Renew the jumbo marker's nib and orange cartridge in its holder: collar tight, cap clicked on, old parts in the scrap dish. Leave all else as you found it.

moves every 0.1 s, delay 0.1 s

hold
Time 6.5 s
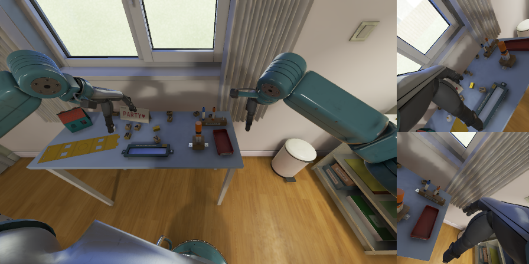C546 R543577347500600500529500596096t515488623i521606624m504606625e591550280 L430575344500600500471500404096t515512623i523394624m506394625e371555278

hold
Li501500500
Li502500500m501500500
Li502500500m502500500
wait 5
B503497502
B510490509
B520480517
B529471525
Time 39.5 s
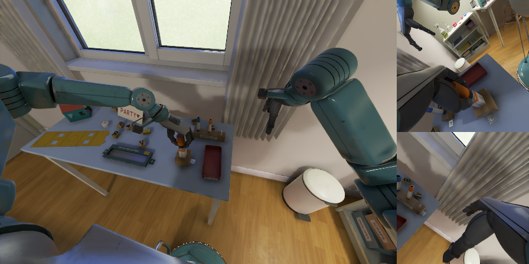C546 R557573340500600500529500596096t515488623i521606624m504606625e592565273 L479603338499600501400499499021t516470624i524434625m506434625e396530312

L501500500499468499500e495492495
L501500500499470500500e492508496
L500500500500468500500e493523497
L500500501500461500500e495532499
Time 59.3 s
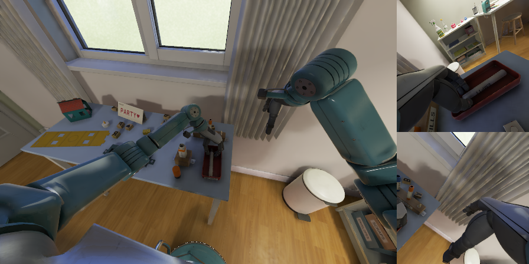C546 R557573340500600500529500596096t515488623i521606624m504606625e592565273 L513628344498598479401500512021t515471625i524436625m506434625e444585307

L502471505502489501500m500501500
L504472508503485501500
L506479512503483502500
L507486515503482502500
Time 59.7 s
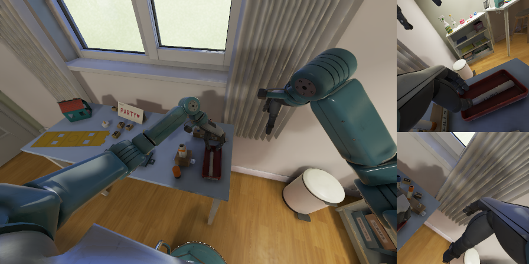C546 R557573340500600500529500596096t515488623i521606624m504606625e592565273 L514618346500598481400499497021t515471625i524436625m506435625e441585308

L508491517503481501500
L508494517503481501500
L509495517503482502500
L509496517504482502500
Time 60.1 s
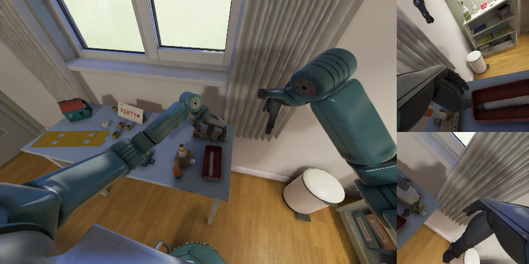C546 R557573340500600500529500596096t515488623i521606624m504606625e592565273 L518613353502599486405497470021t515471625i524436625m506435625e442584309

L508496517504482502500
L508496517504482501500
L509496518504482501500
L509496517504482502500
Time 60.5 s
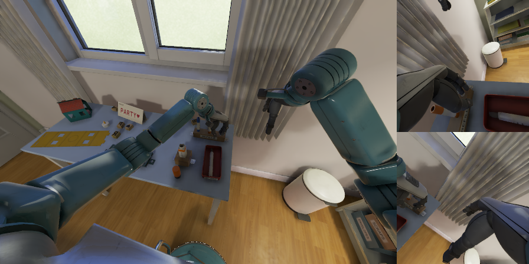C546 R557573340500600500529500596096t515488623i521606624m504606625e592565273 L521612360502600491416497445021t515471625i524436625m506435625e446583309

L509496517503482502500
L508501516503482502500
L507509514504482502500
L505518509504484501500
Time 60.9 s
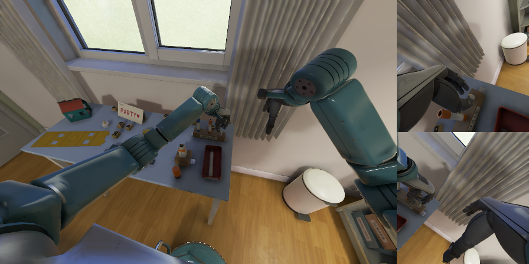C546 R557573340500600500529500596096t515488623i521606624m504606625e592565273 L525611368501600496434498425021t515471625i524436625m506435625e452581310

L502526504503489501500
L500525501501494501500
L500516500
L500508500
